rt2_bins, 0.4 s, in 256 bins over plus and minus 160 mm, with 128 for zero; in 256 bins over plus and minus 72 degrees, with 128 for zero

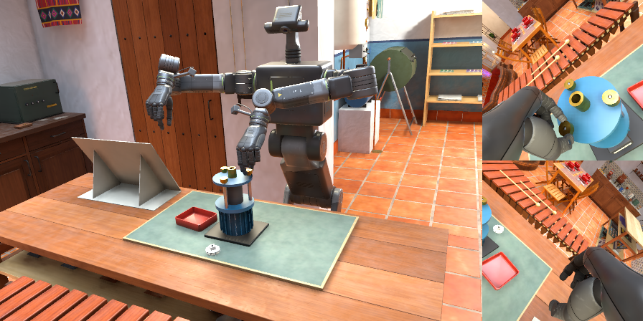R 499 -295 1190, 0 0 -100, 99 15 0, 21, tips 15 22 124, 15 71 125, 6 44 74, -10 40 66, -22 39 60. L 536 47 1072, -1 0 -100, -100 4 1, 9, tips 14 -31 124, 16 -65 125, 6 -44 70, -10 -40 62, -21 -40 56. Base. Camera 1572 613 1519, -82 -47 -33, -47 88 -7

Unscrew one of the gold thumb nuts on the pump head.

0 128 128 128 128 128 128 201 128 128 128 128 128 128 128 128 128 128 128 128 128 128 128 128 128 128 129 128 212 255 128 125 127 128 131 127 128 128 126 128 127 125 128 128 127 128 128 128
